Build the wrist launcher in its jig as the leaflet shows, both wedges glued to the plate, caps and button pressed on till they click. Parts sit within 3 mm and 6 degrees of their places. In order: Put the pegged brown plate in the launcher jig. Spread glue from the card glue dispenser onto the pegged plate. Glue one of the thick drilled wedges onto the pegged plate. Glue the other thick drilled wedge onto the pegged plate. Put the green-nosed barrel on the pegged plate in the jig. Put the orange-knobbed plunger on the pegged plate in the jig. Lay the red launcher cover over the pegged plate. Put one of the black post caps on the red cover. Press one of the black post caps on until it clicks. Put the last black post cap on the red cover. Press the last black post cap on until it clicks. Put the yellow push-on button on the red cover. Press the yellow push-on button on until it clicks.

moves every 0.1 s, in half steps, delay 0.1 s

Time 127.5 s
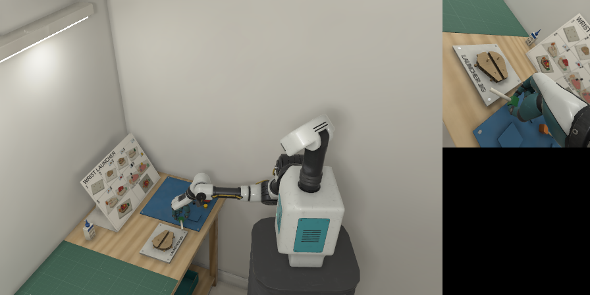C536 R455851583501600499400501501009t515529624i516562625m506544563r490541557l478541552e557802568

R456496456501564498500m500501499r500502499l500501499
R462498462503554500500
R471502469503542500500
R480506480501528498500
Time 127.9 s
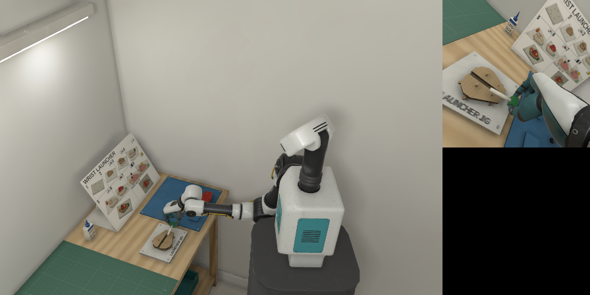C536 R446852576501600499408501539009t515529624i516562625m506545562r490543556l478542551e547807550

R492510491
R500508497
R501504498502500501500
hold
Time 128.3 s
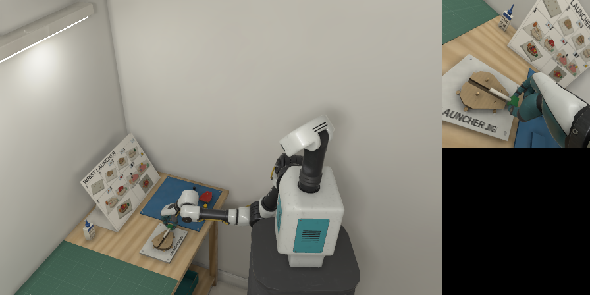C536 R445854576501600499410501544009t515529624i516562625m506545562r490543556l478542551e545807547

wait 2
R501498498
hold
R501498498
hold
Rt502511497
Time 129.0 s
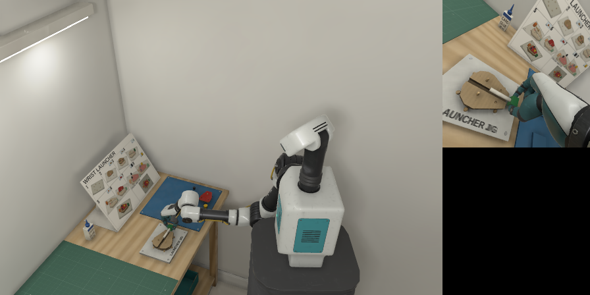C536 R445854575501600500410501544009t515529624i516562625m506545562r490543556l478542551e545807547

hold
hold
R503502497
R504508495499500502500
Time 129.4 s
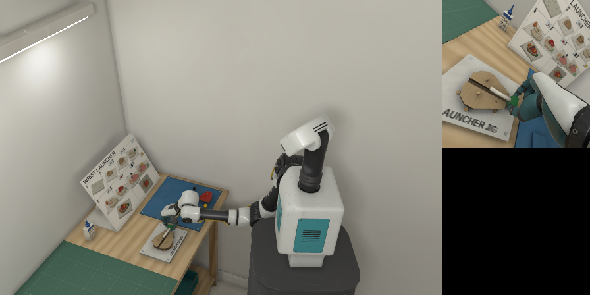C536 R445854575501600500410501544009t516529624i516562625m506545562r490543556l478542551e545807547

R504512495
R503512497
R500510497
R500506497
